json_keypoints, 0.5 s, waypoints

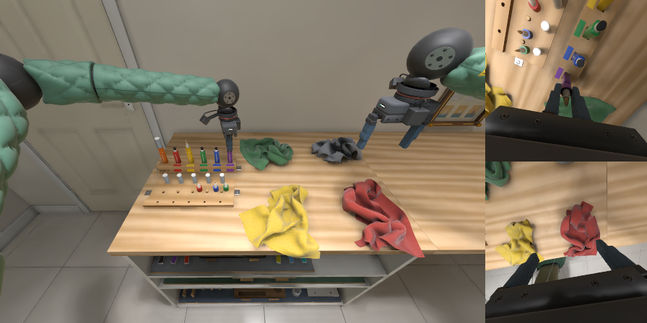R 536 -400 260, 0 0 -100, 0 -100 0, 110. L 736 31 123, 0 0 -100, 98 19 0, 20. Base. Camera 147 -6 532, 77 -2 -64, -3 -100 0
{"right": {"points": [536.3, -399.7, 379.8, 536.1, -334.7, 259.7, 536.1, -464.7, 259.8]}, "left": {"points": [736.2, 31.0, 242.6, 756.2, 34.6, 122.6, 716.8, 26.9, 122.5]}, "base": [0.0, 0.0, 0.000]}

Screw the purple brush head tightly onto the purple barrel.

{"right": {"points": [536.2, -399.6, 379.9, 536.1, -334.7, 259.8, 536.0, -464.7, 259.9]}, "left": {"points": [736.8, 31.3, 242.0, 748.6, 17.2, 122.0, 724.7, 44.9, 122.0]}}
